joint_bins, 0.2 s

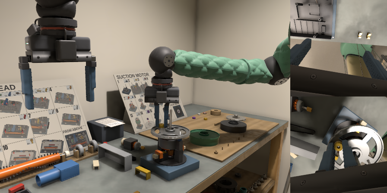R joints 44 26 -74 112 50 -98 121, 573 34 963, 0 -1 -100, -69 -72 1, 17. L joints 50 85 -72 138 71 -78 55, 456 407 1106, 0 0 -100, 0 -100 0, 110. Torso joints 931. Base. Camera -29 580 1204, 77 -61 -18, -62 -79 1

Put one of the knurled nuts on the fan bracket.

117 124 142 127 121 118 196 74 128 128 128 128 128 128 128 255 128 128 128 128
